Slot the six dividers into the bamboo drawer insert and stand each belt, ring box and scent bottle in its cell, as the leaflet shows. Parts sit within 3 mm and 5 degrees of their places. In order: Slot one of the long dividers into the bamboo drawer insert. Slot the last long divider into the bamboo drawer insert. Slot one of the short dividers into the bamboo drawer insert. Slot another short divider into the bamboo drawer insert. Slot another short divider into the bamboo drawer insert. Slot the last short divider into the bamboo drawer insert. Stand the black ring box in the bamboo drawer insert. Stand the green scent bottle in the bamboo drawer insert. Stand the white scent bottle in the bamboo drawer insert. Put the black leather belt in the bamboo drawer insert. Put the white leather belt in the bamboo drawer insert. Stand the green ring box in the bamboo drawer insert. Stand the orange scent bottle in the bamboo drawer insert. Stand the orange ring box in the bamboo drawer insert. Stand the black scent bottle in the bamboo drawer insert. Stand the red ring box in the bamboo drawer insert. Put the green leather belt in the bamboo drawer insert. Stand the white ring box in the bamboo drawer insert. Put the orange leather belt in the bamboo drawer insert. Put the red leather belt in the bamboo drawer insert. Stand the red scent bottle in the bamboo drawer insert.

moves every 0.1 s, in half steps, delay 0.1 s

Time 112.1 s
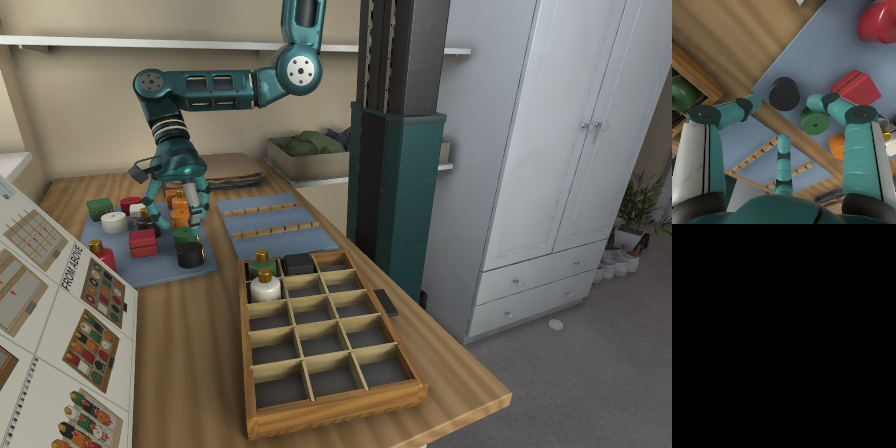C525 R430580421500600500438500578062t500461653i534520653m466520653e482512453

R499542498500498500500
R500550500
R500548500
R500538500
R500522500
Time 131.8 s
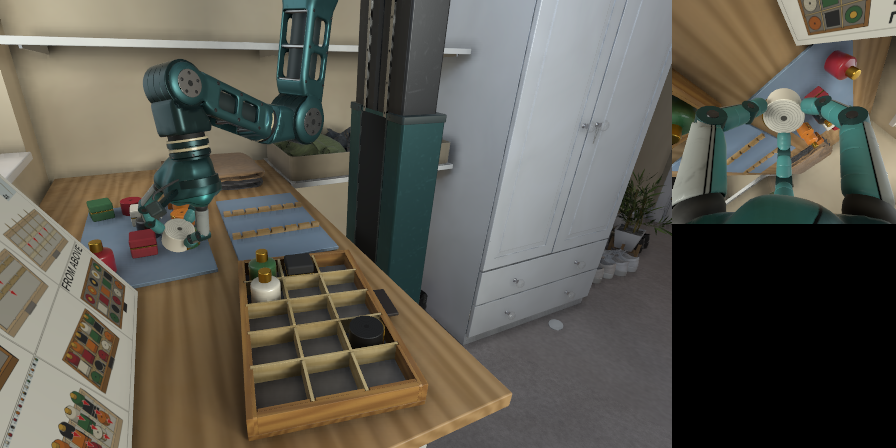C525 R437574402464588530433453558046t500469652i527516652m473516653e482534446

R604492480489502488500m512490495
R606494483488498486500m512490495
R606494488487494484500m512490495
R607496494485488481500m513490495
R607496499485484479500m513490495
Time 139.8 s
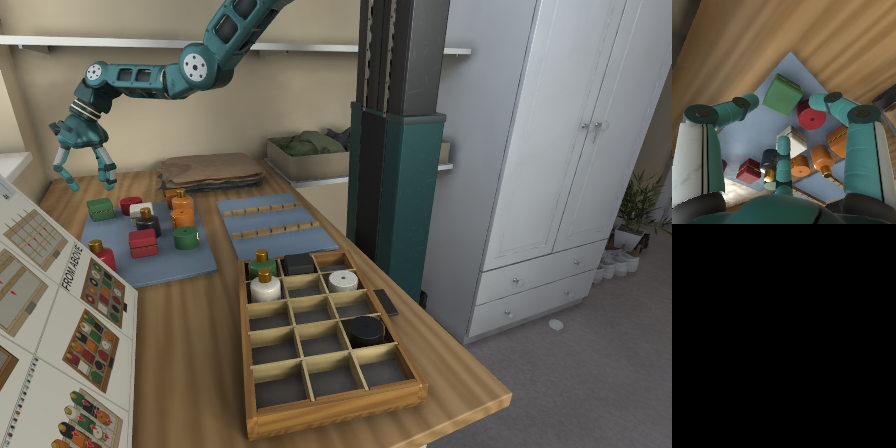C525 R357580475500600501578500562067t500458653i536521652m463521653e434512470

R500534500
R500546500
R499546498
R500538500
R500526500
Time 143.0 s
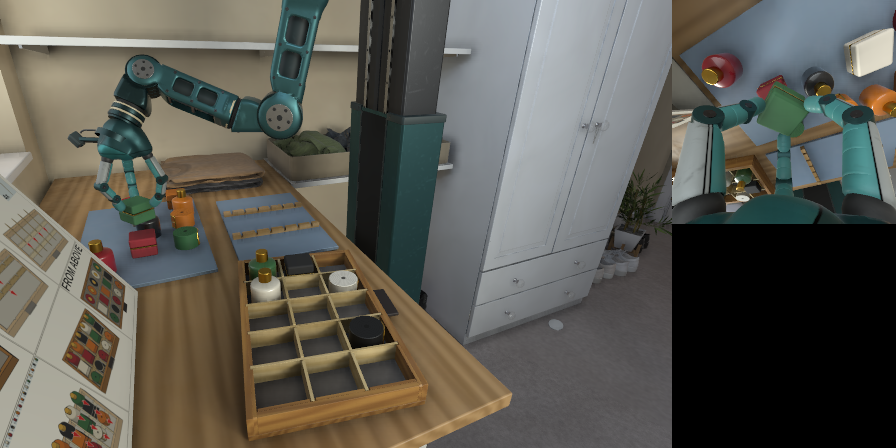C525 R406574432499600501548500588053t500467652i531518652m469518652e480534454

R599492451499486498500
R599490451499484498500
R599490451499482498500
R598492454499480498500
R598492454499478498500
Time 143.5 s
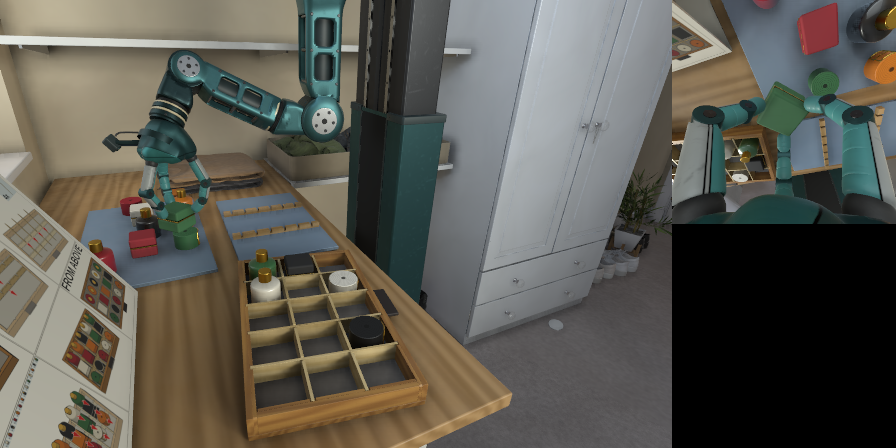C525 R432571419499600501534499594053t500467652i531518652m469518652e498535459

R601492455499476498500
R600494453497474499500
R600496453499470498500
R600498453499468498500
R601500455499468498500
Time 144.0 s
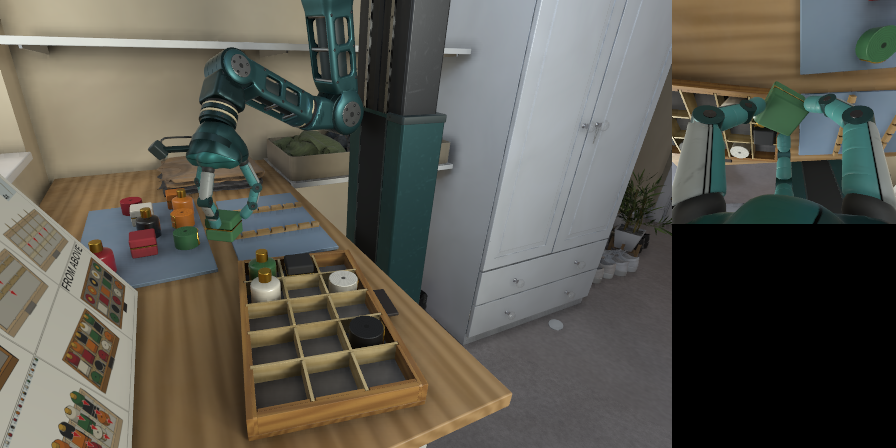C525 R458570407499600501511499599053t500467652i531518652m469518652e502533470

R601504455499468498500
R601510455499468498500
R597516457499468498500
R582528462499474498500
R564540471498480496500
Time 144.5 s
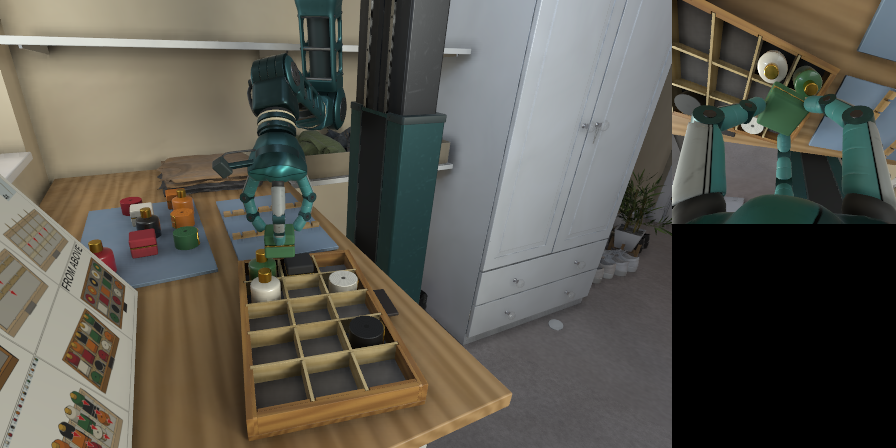C525 R483572395499600501482499598053t500467652i531518652m469518652e493533474

R536546483
R514542493
R501526497
R500510500
R500502500498500501500
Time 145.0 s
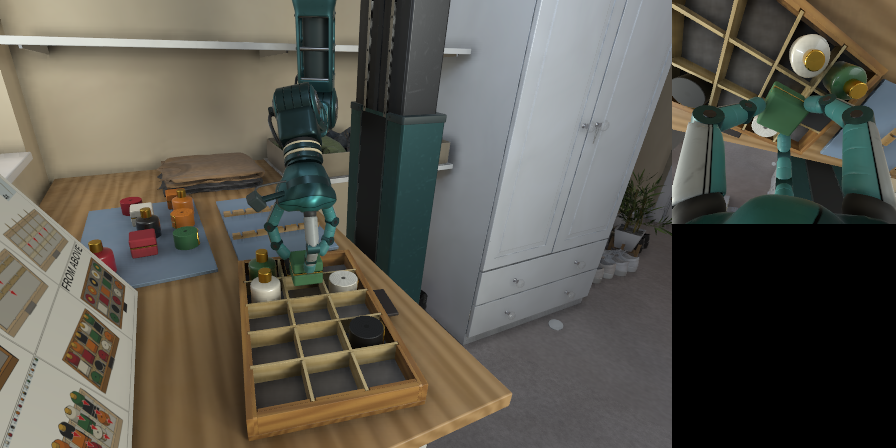C525 R490581392500600501476499597053t500467652i531518652m469518652e492533474

hold
hold
R497514499
R496530500500498500500
R496540502
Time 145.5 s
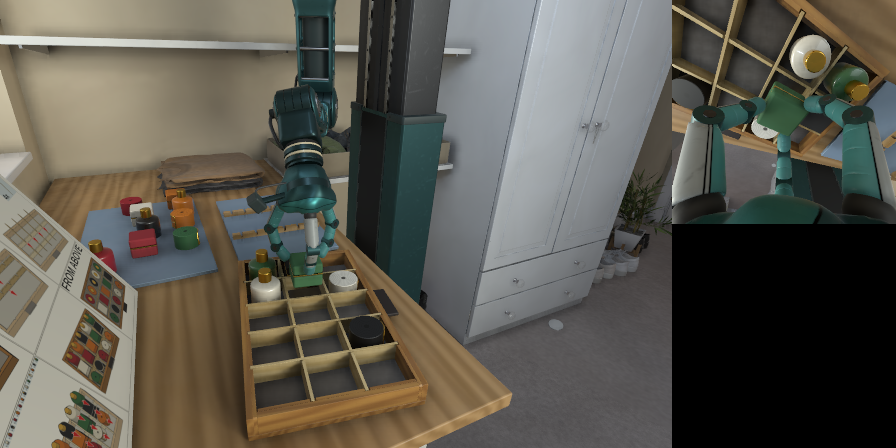C525 R490583392499600500475500597053t500467652i531518652m469518652e492533475

R498540501
R500534500
R500524500
R500512500
hold
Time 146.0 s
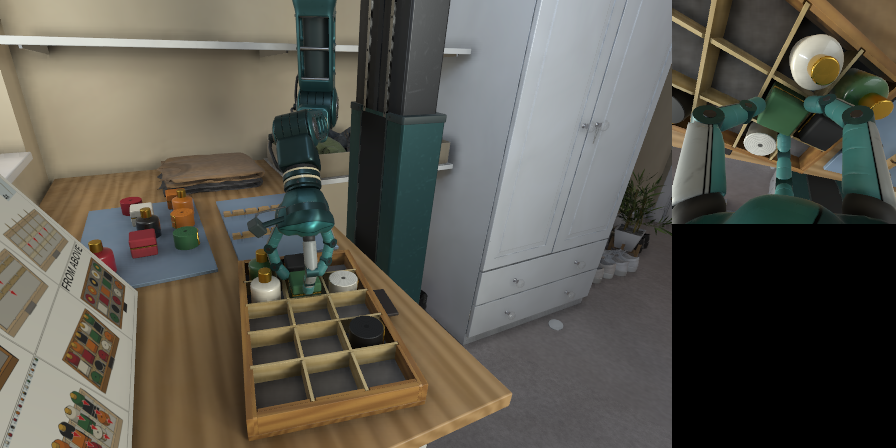C525 R490592392499600500475500597053t500467652i531518652m469518652e492533475

hold
Rt500506498i490495497m511495496
Rt500502499i496498499m504498499
Rt500499500i501500500m499500500
Rt500499500m499501500
Rt500498500i501501500m499501500
Rt500498500i502501500m498501500
Rt500497500i503502500m498501500
Ri502501500m498501500
R500498500t500498500
R500480500t500498500
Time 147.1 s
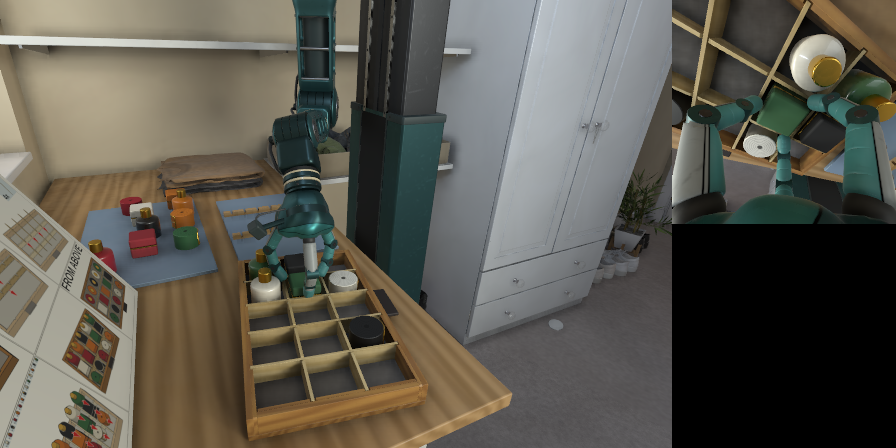C525 R490592392499600500475500597062t500462652i535520652m466520652e492533475

R498460501t500502501i498499500m502499500
R494440501t500508501i493496500m507496500
R485430506500502500500t500511500i490494500m510494500
R453442513500508500500t500512500i490494500m510494500
R419462526502514499500t500505500i491495500m504497500
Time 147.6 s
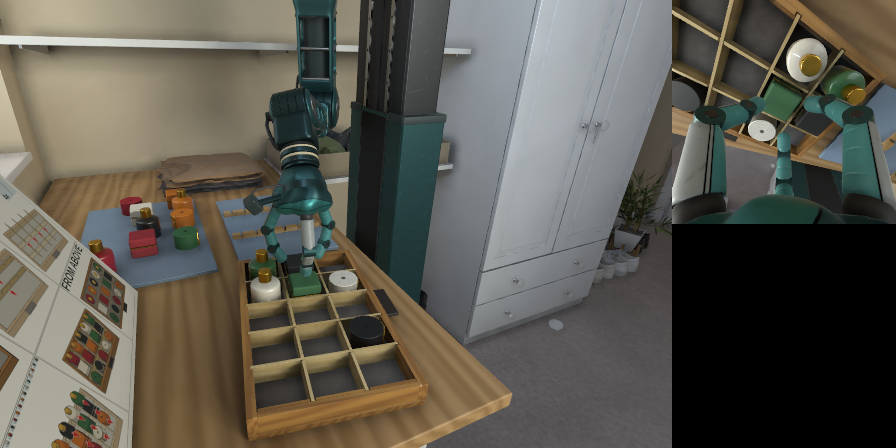C525 R487579393500600499476501597045t500470652i528516652m473516653e494533475

R400478533502518499500t500504500i496498500m505497500
R398484537501518502500i499500500m502499500
R401486544501520502500t500505498i496498498m506497498
R406488553501524502500t500501500i498499500m502499500
R411490564501528502500t500503499i496498499m504498499
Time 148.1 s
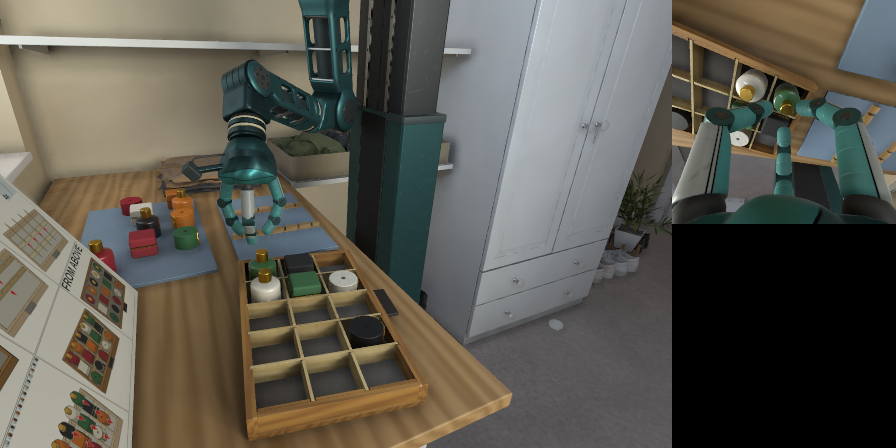C525 R462573404500600499493501600030t500478652i521512651m480512652e503533469

R418490572503530501500t500506498i492496497m508495497
R423492578503532501500t500499501i501501501m499501501
R429492584503532501500
R432496587503532501500m495503502
R434498590503532501500t500498500
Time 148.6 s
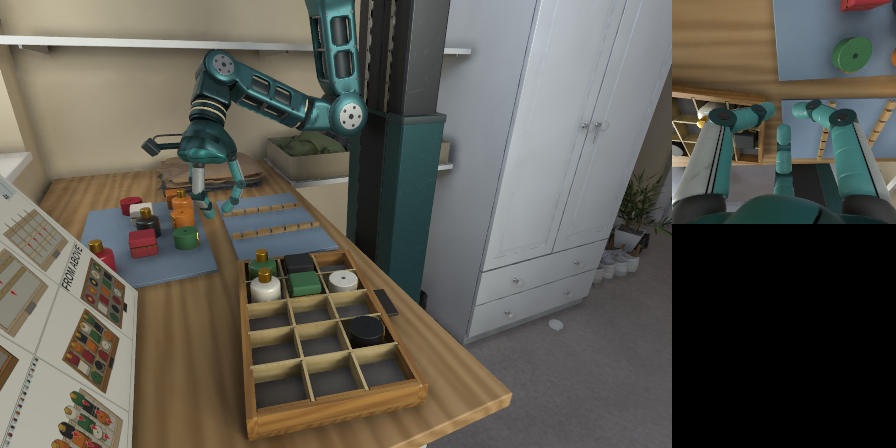C525 R444571421500600499518501598027t500478652i519511652m481511652e505533461

R437502591503530501500
R437506591503526501500
R439510592503522501500
R439512592503518501500
R439516592503514501500
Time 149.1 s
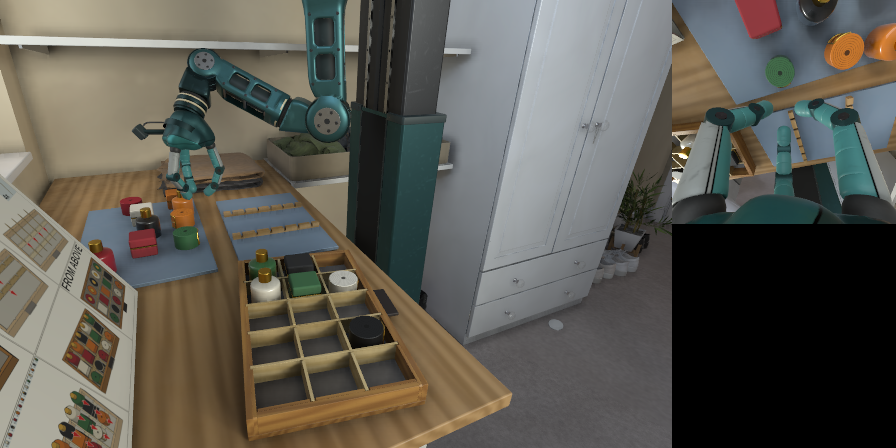C525 R426572448500600499543501590031t500476652i521512652m479512653e494535455

R441518591503510501500
R443520590
R445520589
R450518582
R457516569
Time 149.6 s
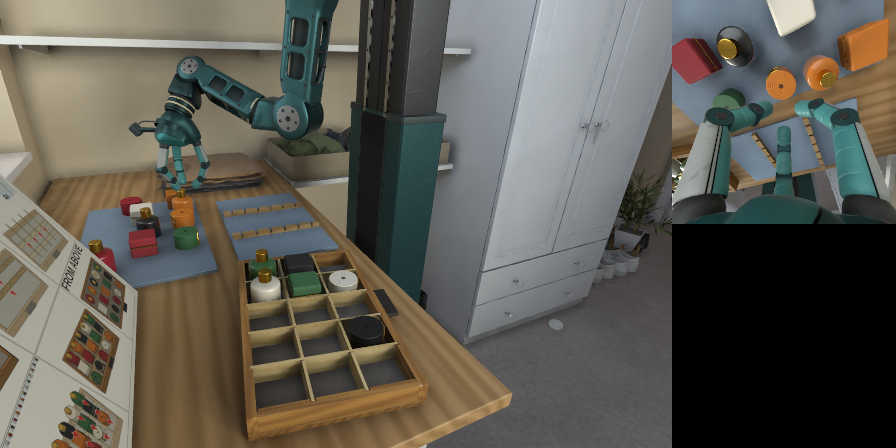C525 R412577472500600500548500588031t500476652i521512652m479512653e477534462

R468514551
R479514533500498500500
R489508517
R497502506
hold
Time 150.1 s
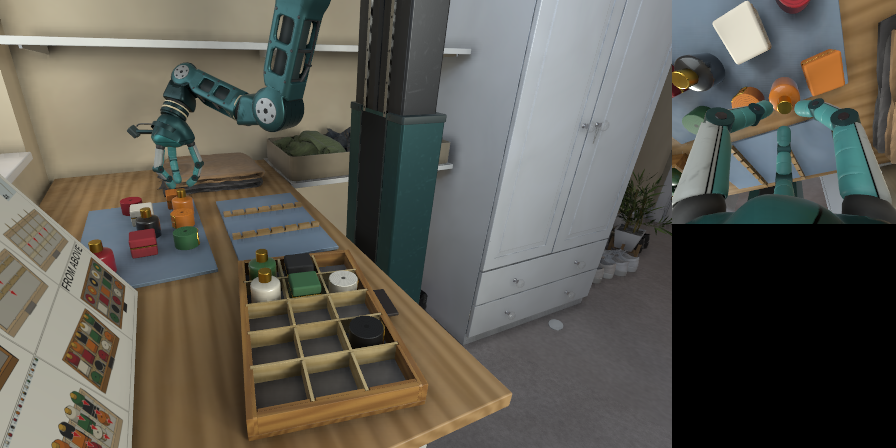C525 R405580482500600500547500588031t500476652i521512653m479512653e471532466

hold
R502516499
R502532499
R502536499
R500526500
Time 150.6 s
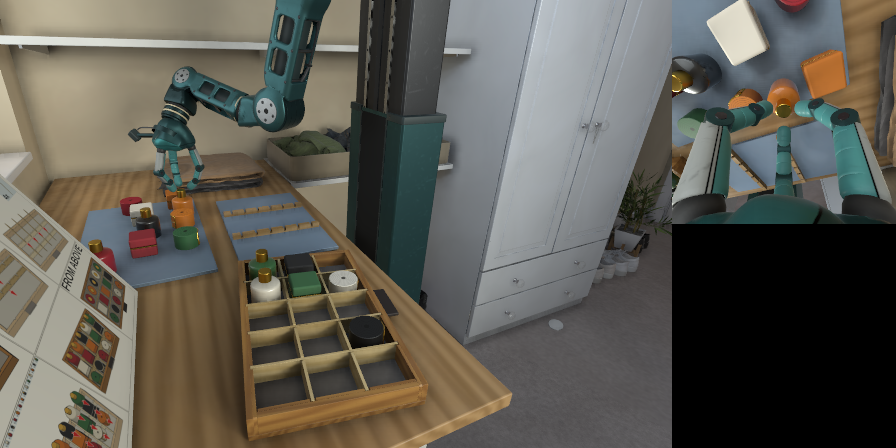C525 R406584482500600500547500588031t500476652i521512652m479512653e472532466

R500514500
hold
hold
R500500500t500502500i498499500m503498500
Rt500505500i496497500m505497500
hold
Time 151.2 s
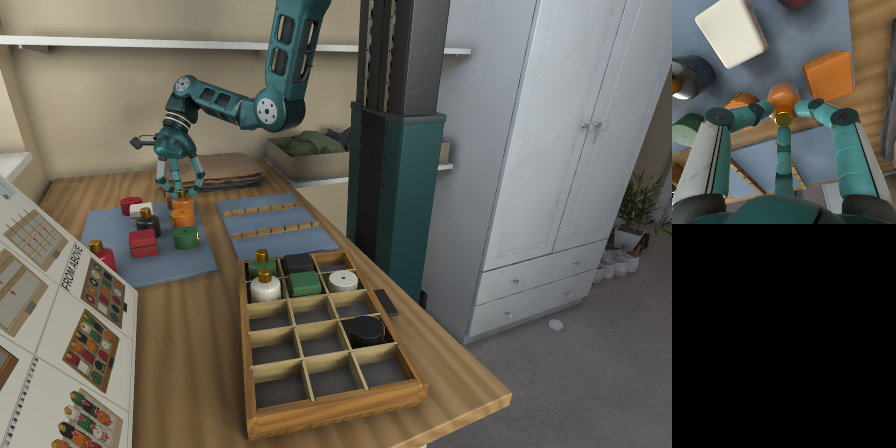C525 R406587482500600500547500588028t500477652i520511653m481511653e472532466

Rt500505500i495497500m505497500
Rt500505500i495497500m505497500
Rt500499500i495497500m505497500
Rt500502499i497498498m502499498
Rt500506497i493496496m506496496
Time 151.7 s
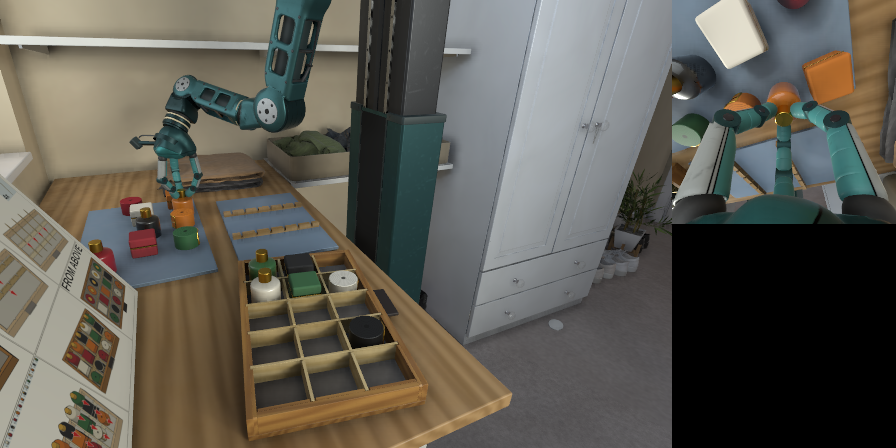C525 R406587482500600500547500588018t500481653i515509653m486508653e472532466

Rt500509496i490494494m510494494
Rt500510496i489493494m511493494
R500496500t500509496
R500482500
R500464500t500506498i492495496m507495496
R500444500
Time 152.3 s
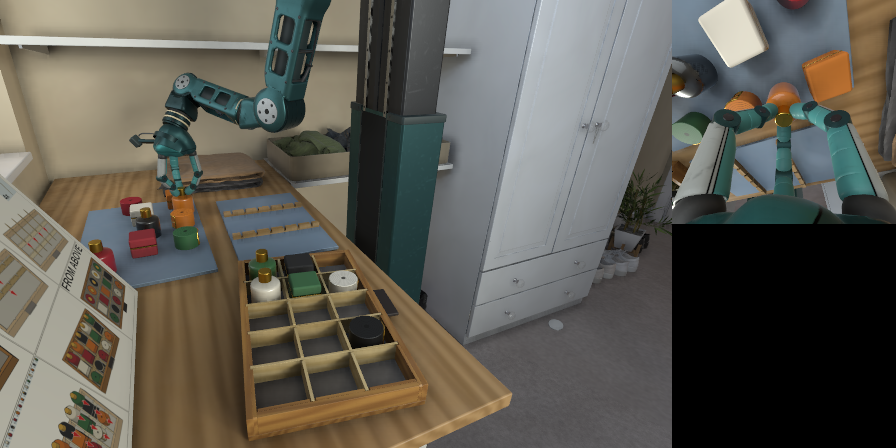C525 R406585482500600500547500588016t500483652i515508653m487508652e472532466

R503432494m508495496
R521444462t500508496i491494495m509494495
R542464429i490493494m510494494
R555480411500496500500t500509496i489493494m511493494
R558488407i489493494
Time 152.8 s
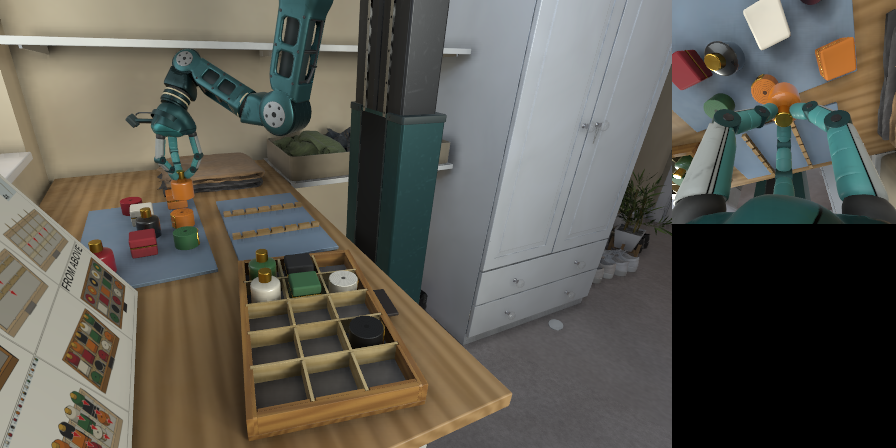C525 R411572472500600500547500588016t500483652i515508652m487508652e475533463

R557492405500494500500i489493494m510493494
R555492406499494498500i489493494
R554492409499494498500
R553494407497492499500
R553494407498490501500
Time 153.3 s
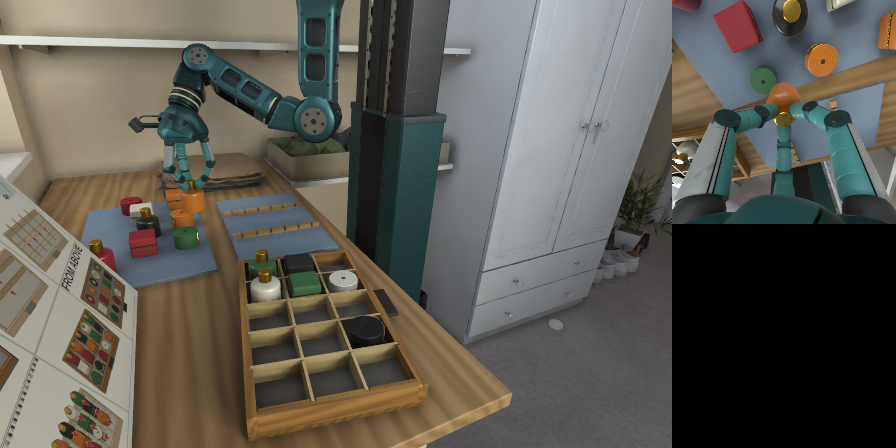C525 R426569447500600501542499591016t500483652i515508652m487508652e493535455

R554492404498490501500
R555494406497488499500
R555498406497484499500
R553502407497480499500
R555502406497478499500
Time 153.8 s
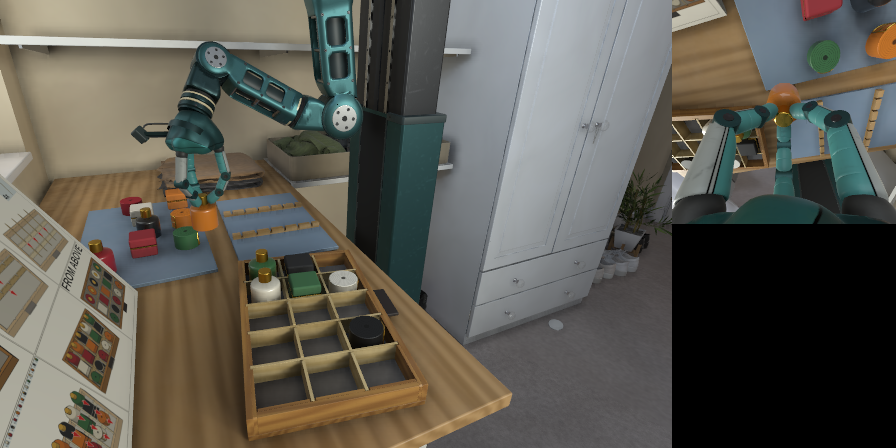C525 R440568422499600501531499595016t500483652i515508652m487508652e503534460

R556504408499476498500
R558506407498476501500
R558508407497478499500
R558510407497478499500
R558510407499478498500
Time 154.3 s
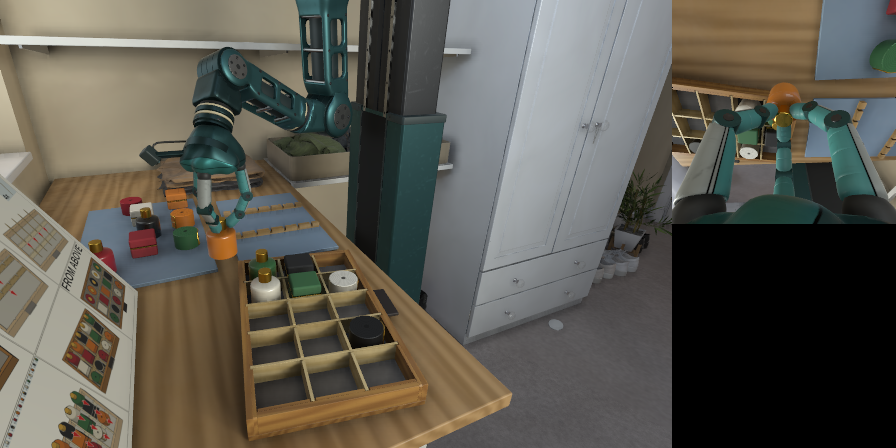C525 R456570396499600501509499600016t500483652i515508652m487508652e495534463

R558510407499478498500
R558510407497480499500i490493494m510493495
R558510407497482499500i490492494m510493495
R556510408499484498500i490492494m510493495
R555510411499486498500i490492494m510493494
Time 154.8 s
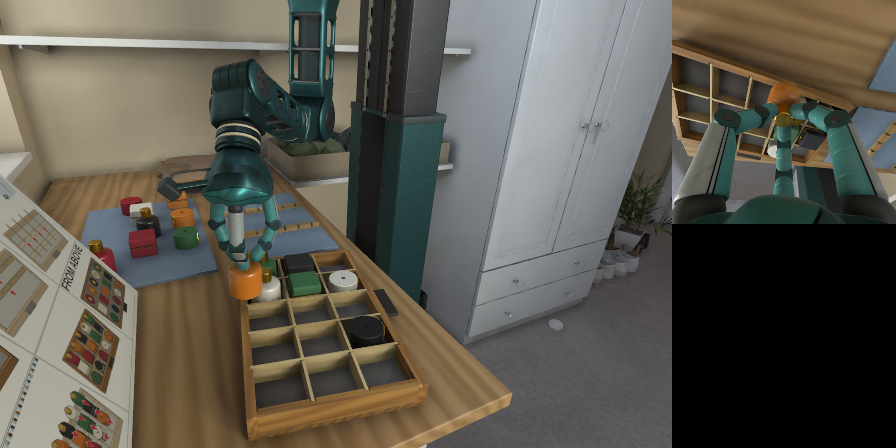C525 R470573374499600501493499600016t500483652i515508652m487508652e489535453

R550510418497490499500i490492494m510493494
R543510431498492501500i490492494m510493494
R532510448500494500500i490492494m510493495
R522510464499496498500i490492494m510493495
R511508483i490492494m510493494
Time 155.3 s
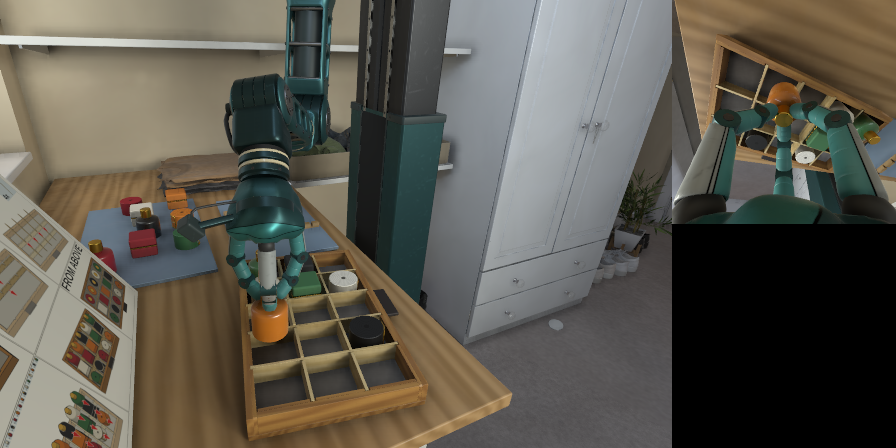C525 R481576356499600501485499599016t500483652i515508652m487508652e487533437

Ri490492494m510493494
Ri490492494m510493494
Ri490492494m510493494
R498500501i490492494m509493494
R498514501i490492494m509493495
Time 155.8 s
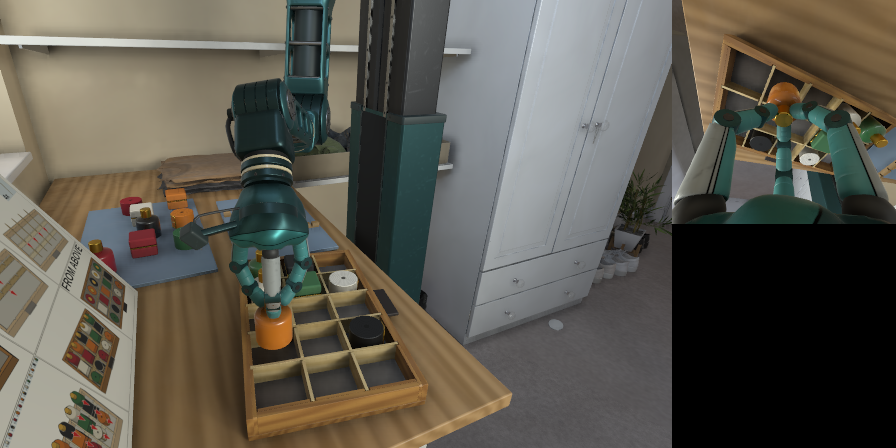C525 R482577355500600500484500599016t500483652i515508652m487508652e487533436

R498528501i490492494m509493495
R499538503i490492494m509493495
R499540503i490492494m510493495
R500532500i490492494m510493495
R500522500i490492495m510493495
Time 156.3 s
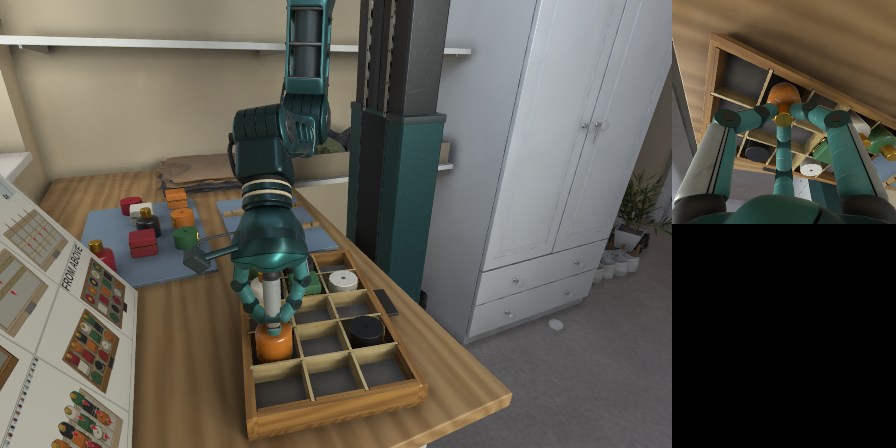C525 R482586355500600500484500599016t500483652i515508652m487508652e488533437

R500510500i490492494m510493494
Ri490492494m510493494
Ri490492494m510493494
Ri490492494m509493495
R500500500t500507497i492494496m507494496
Rt500502499i497498499m502498499
Rt500499500i501500500m499500500
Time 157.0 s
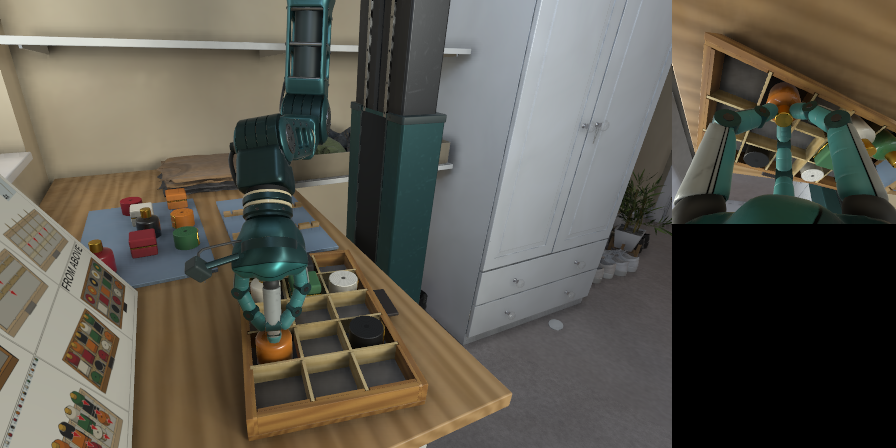C525 R482587355500600500484500599017t500483652i515509652m486508652e488533438

Rt500499500i501501500
Rt500498500i501501500m499501500
Rt500498500i502501500m498501500
Rt500497500i502501500m497501500
Rt500499500
Rm498501500
Rm498501500
R500496500
R500480500t500499500
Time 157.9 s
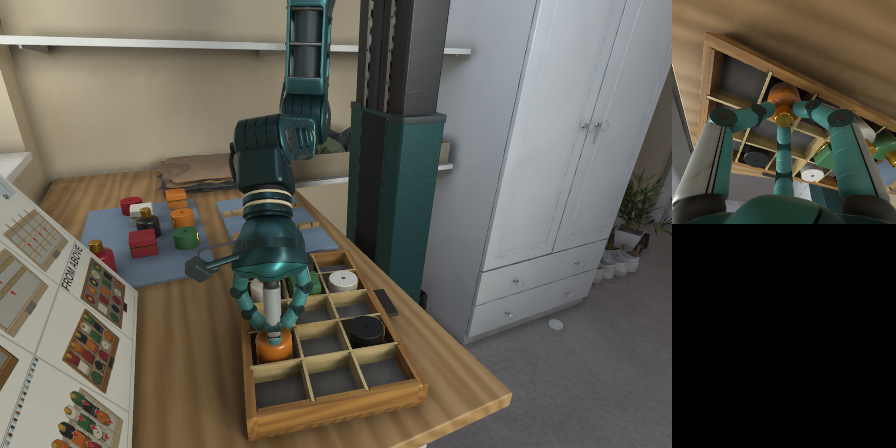C525 R482587355500600500484500599025t500479652i518511653m482511653e488533438

R500460500t500498500i502501500m498501500
R497440504t500492500i507504500m493504500
R491432514t500487500i511507500m489506500
R471450544500502500500t500484500i514508500m486508500
R452478577500504500500t500487500i512507500m488507500
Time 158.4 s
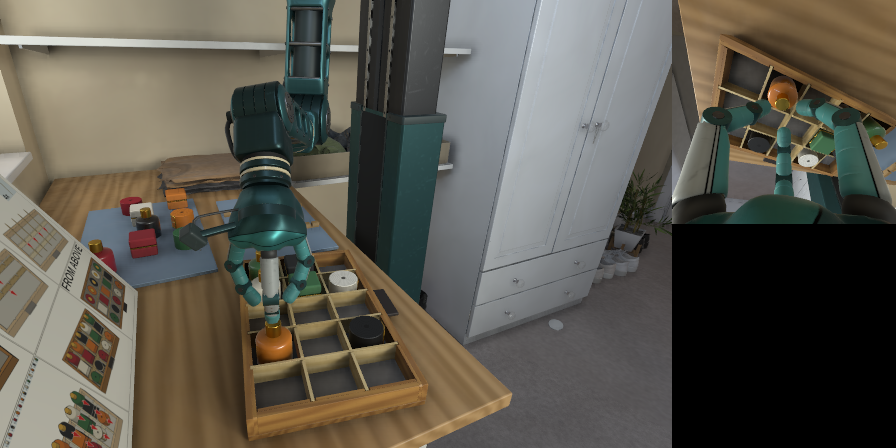C525 R480574357500600499484501599045t500468652i526515653m473515653e487533439

R442496593502508499500
R440502594503510501500
R440504594501512502500
R442506593501514502500
R442508593503516501500
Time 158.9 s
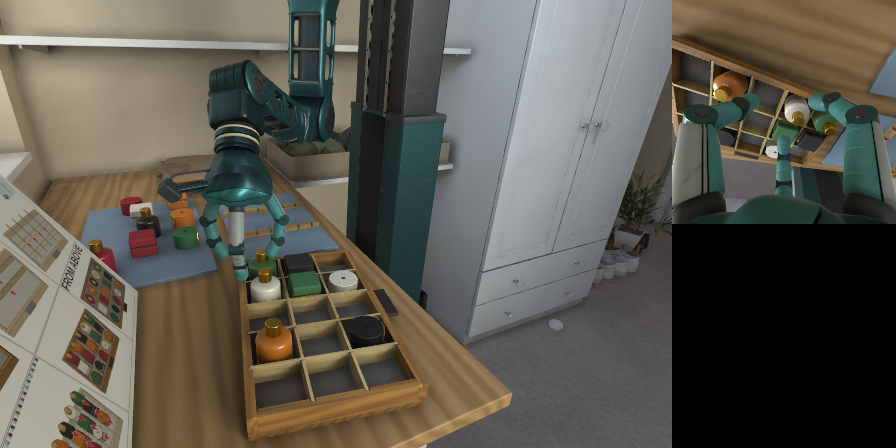C525 R467573379500600499492501600067t500458653i536521653m464521653e490535455

R442508593503518501500
R440508594500522500500
R440506594501524502500
R442506593503526501500
R442508593503528501500
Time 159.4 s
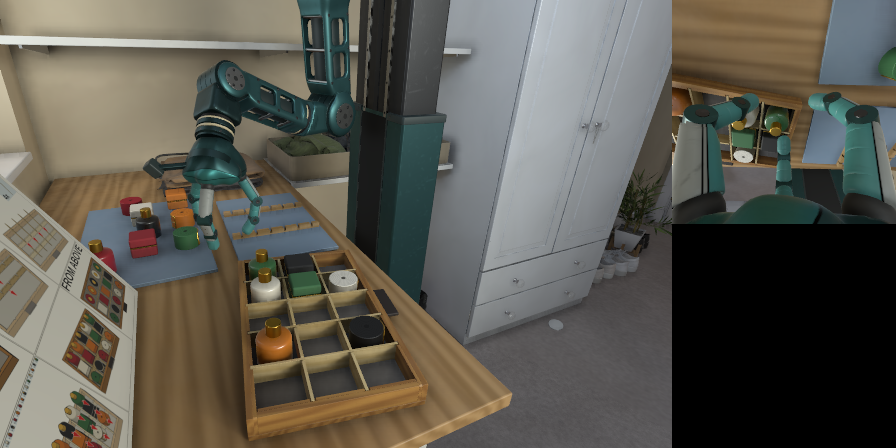C525 R451575406500600499512501599067t500458652i536521653m464521653e502534465

R439508592503528501500
R440506594503528501500
R440506594503528501500
R440506594503528501500
R439506595503530501500
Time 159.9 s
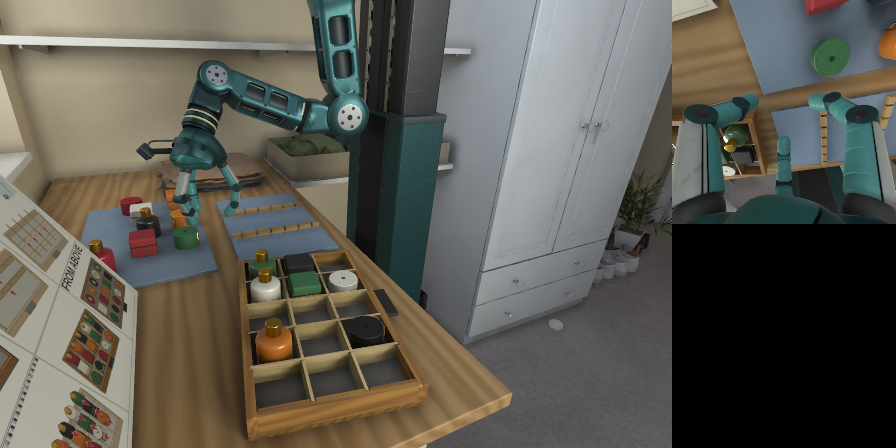C525 R437576428500600499534501594067t500458652i536521653m464521653e506533459

R440506594503532501500
R440506594503534501500
R440506596503534501500
R440504596503534501500
R440504594502534499500
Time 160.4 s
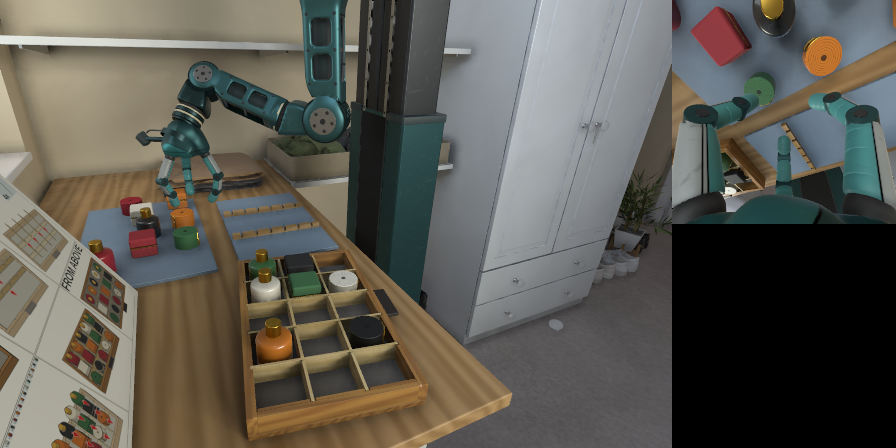C525 R422578453500600499560501580067t500458652i536521653m464521653e496535454

R440506594502534499500
R440506594503534501500
R440504594503532501500
R441504591503530501500
R447504581501524502500
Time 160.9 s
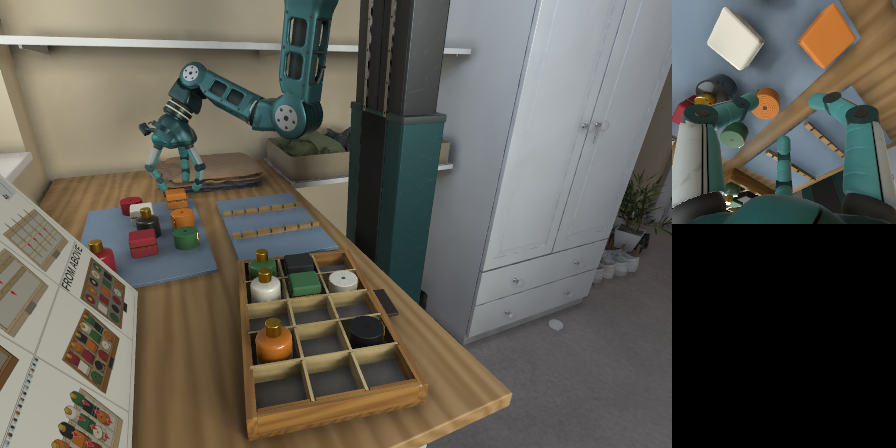C525 R406579480500600500583500556067t500458652i536521653m463521653e477534463

R455504570501520502500
R468502555503516501500
R475500540502510499500
R486500521500506500500
R495500507501502502500
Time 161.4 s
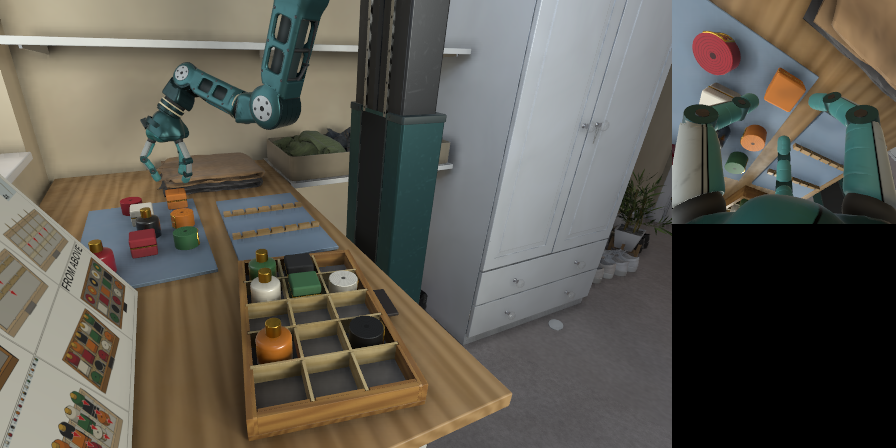C525 R397580495500600500590500544067t500458652i536521653m463521653e468531469

hold
hold
R502516499
R500534500500502500500
R500546500
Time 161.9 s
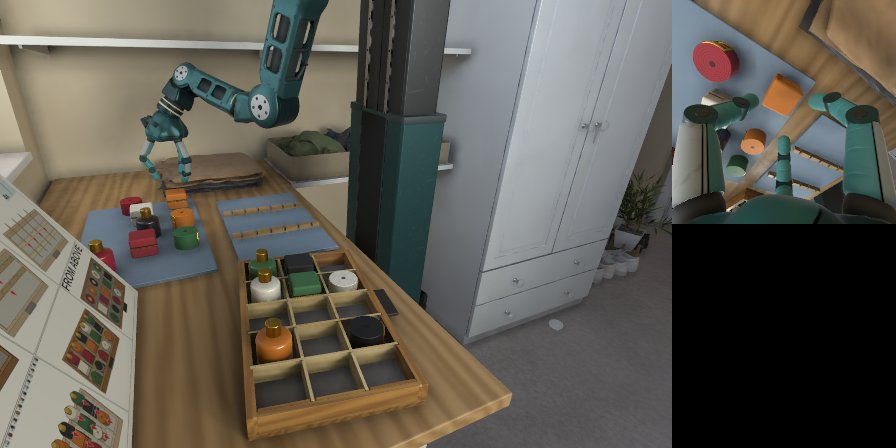C525 R397582496500600500590500543067t500458652i536521653m463521653e468531469

R500546500
R502538499
R502526499
R500514500
hold
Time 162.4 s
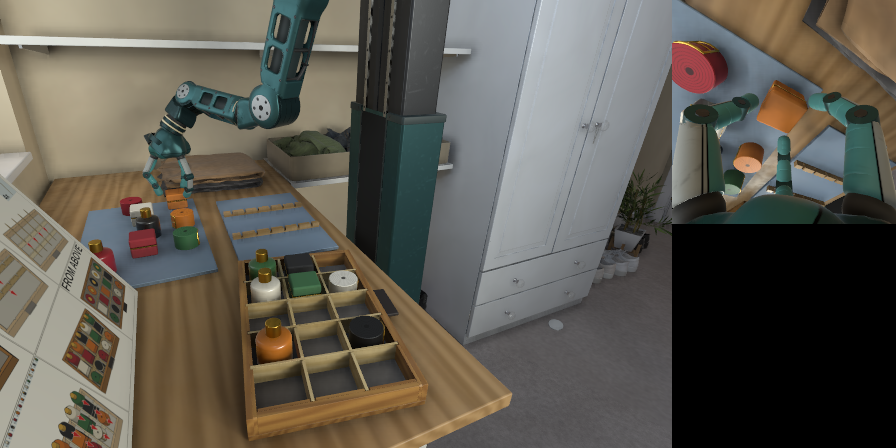C525 R397592496500600500591500542067t500458652i536521653m463521653e469531469

R500500500
Rt500503500i497498500m503498500
Rt500508500i492495500m508496500
Rt500503500i498499499m502499499
Rt500505499i493496498m507496498
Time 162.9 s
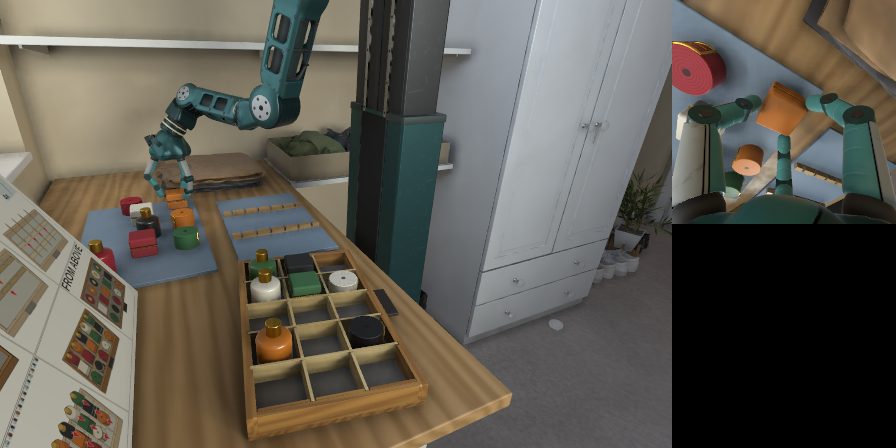C525 R397592496500600500591500542058t500463653i532518653m467519653e469531469

Rt500507498i489494497m511494497
Rt500511497i485491495m515492495
R500498500
R500482500
R499464498t500508498
R502448495
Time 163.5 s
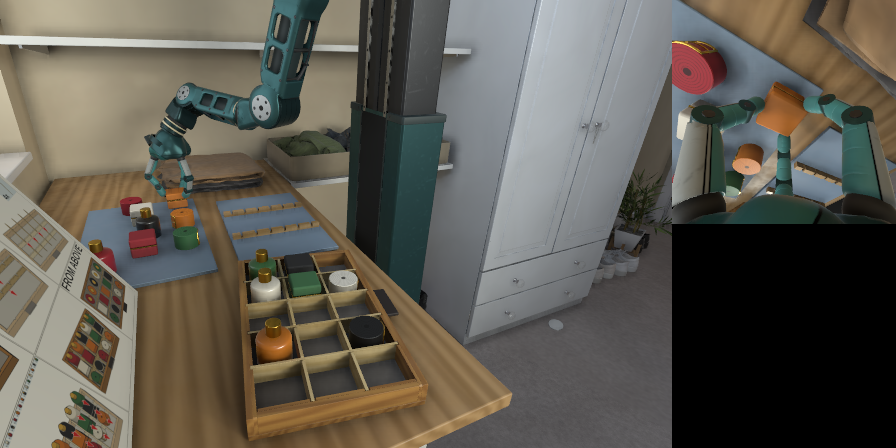C525 R397591496500600500591500542054t500466652i531518652m469518652e469531469

R509440486500496500500
R528450458500488500500
R546468429499482498500
R555480411499478498500
R558486407500476500500
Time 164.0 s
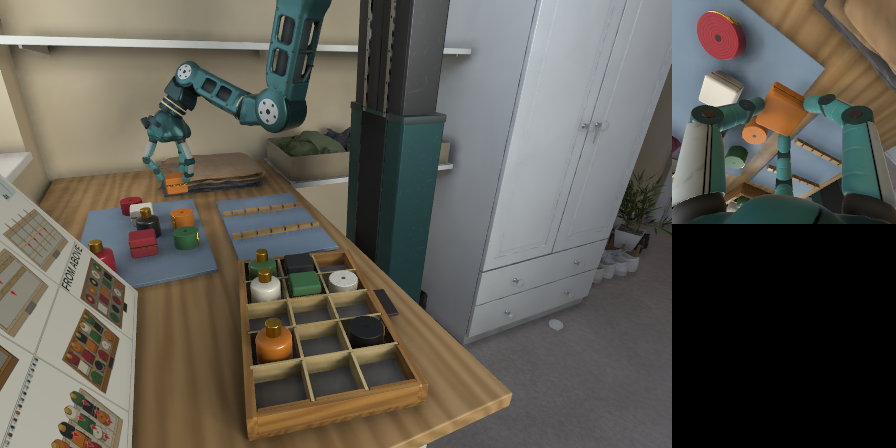C525 R402578488500600500587500549054t500465652i531518652m469518652e474533465

R558488407500476500500
R557490410499476498500
R557490410499476498500
R558490407499474498500
R558488407497474499500
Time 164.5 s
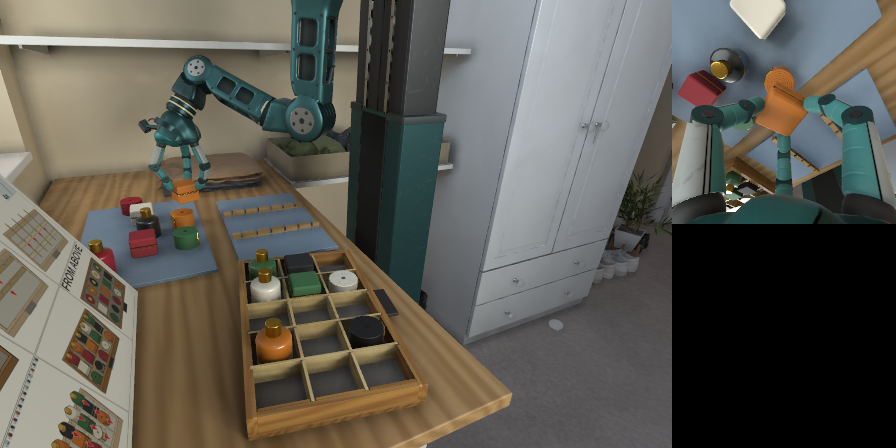C525 R418575461500600501573499568054t500465652i531518652m469518652e494535455

R556488408497472499500
R556488408497470499500
R556488408498468501500
R556486408498466501500
R556486408499466498500
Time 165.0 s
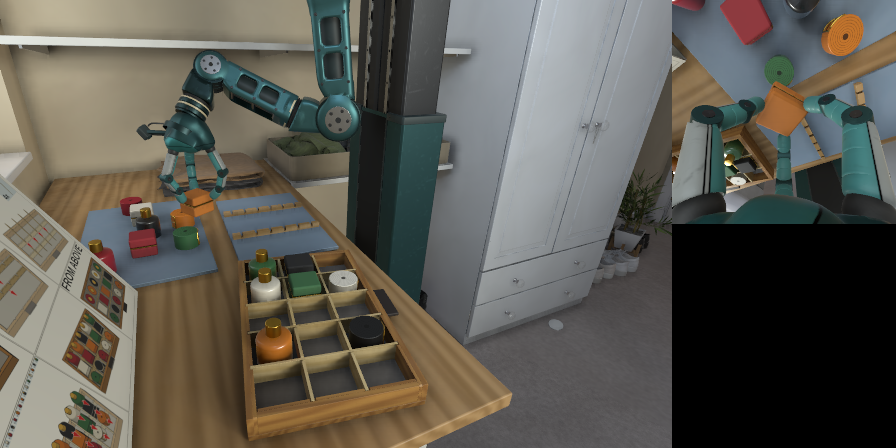C525 R431572439499600501554500584054t500465652i531518652m469518652e504534456

R559488409499464498500
R562490412497466499500
R567492416497468499500
R572496418497468499500
R576500420497470499500
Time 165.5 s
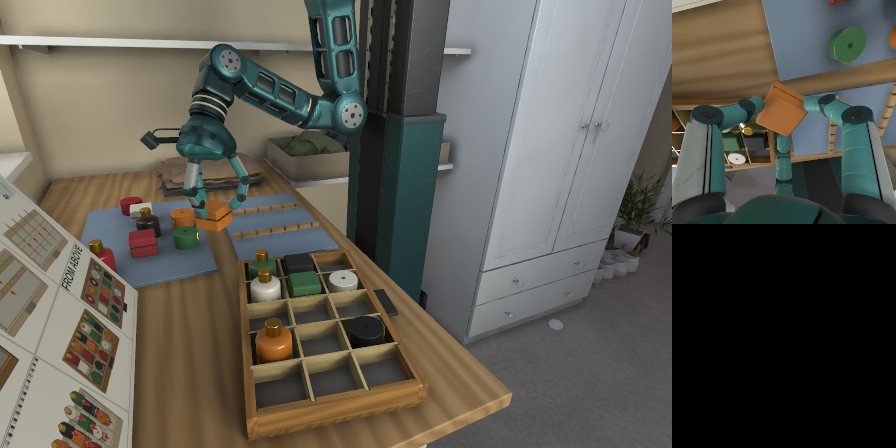C525 R449569413499600501523499597054t500465652i531518652m469518652e504533467

R578502424498472496500
R581504427498472496500
R582506428497474499500
R586510431497476499500
R587512433499476498500
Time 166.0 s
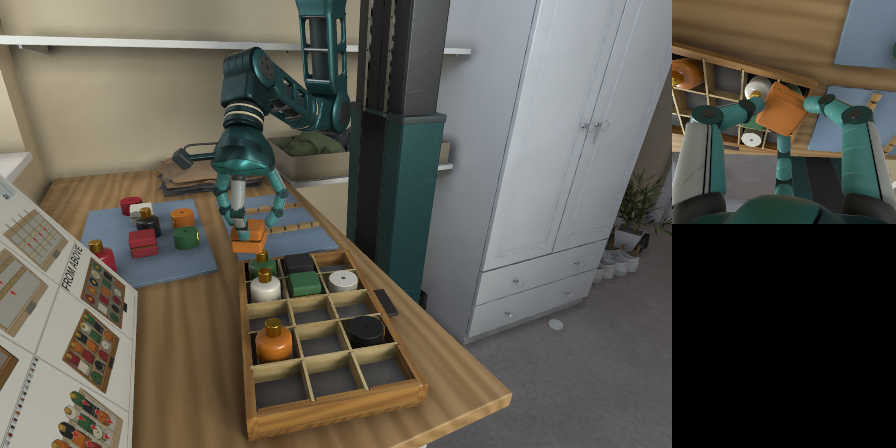C525 R468569396499600501500499600054t500465652i531518652m469518652e497534469

R587514433499476498500
R583518435499478498500
R573526445499480498500
R558534455497484499500i486493495m514493496
R533540472
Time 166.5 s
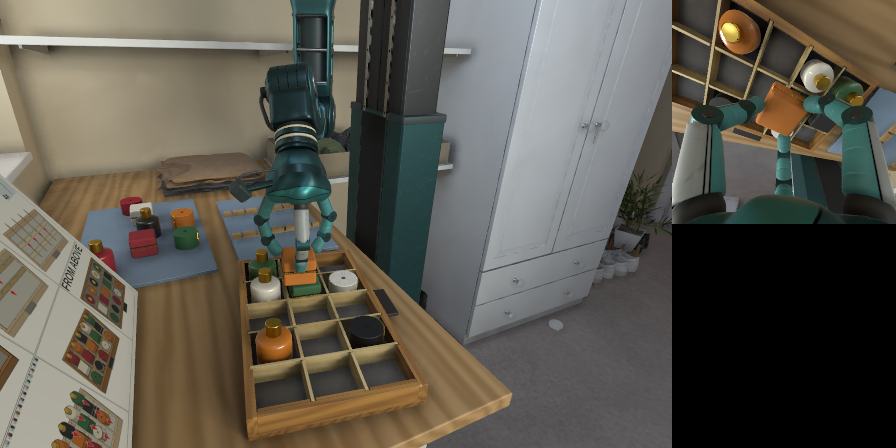C525 R491575378499600501478499597054t500465652i531518652m469518652e490535458

R511540487498496496500i486493496m514493496
R501526497i486493496m514493496
R500510500499500498500i486493496m514493496
Ri486493495m514493496
Ri486493495m514493496
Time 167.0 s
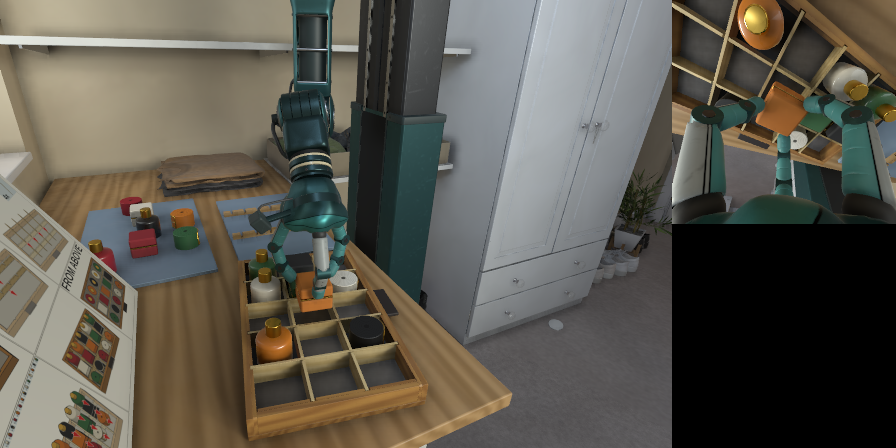C525 R494581376500600500475500597054t500465652i531518652m469518652e490535458

R500502500i486493496m514494496
R497514499i486493496m514494496
R496528500i486494496m514494496
R496540502i486493495m514494496
R498542501i485494495m514494496
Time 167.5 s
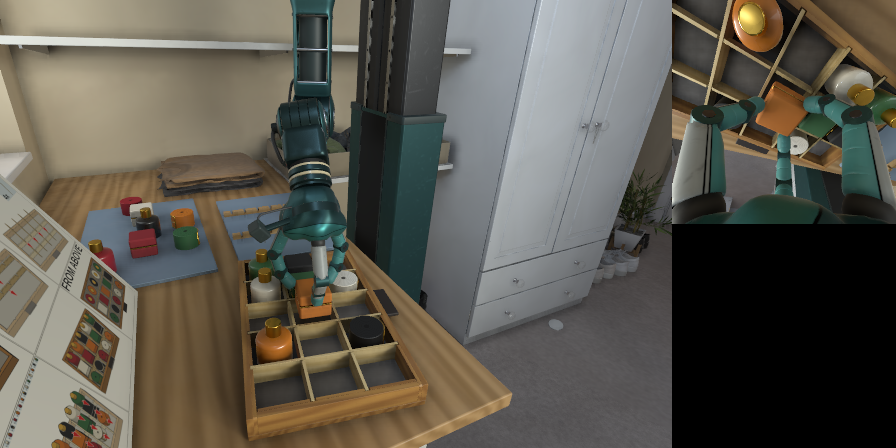C525 R494587376500600500475500597054t500466652i530518652m469518652e490535459

R500534500i485494496m514494496
R500522500i486494496m514494496
R500512500i486494496m514494496
Ri485494495m514494496
R500500500i485494495m515494496
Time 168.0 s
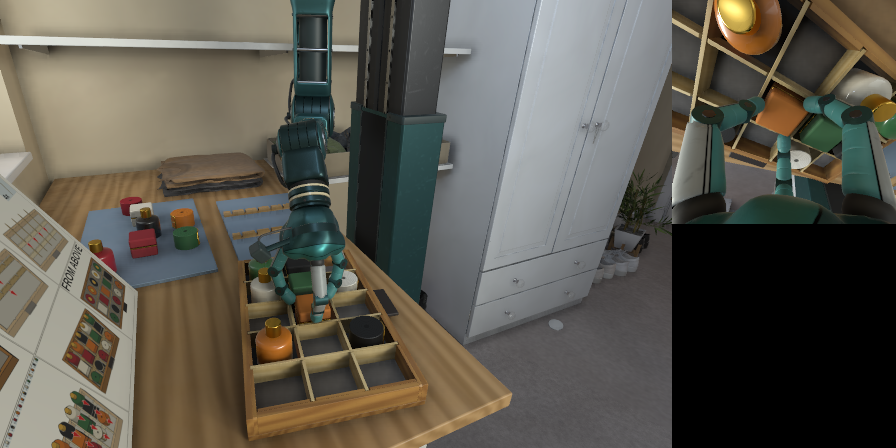C525 R494592376500600500475500597053t500466652i530518652m469518652e490535459

Ri485494495m515494496
Rt500506498i489495497m511495497
Rt500502499i496498499m504498499
Rt500499500i501500500m499500500
Rt500499500
Rt500498500i501501500m499501500
Rt500497500i502501500m498501500
hold
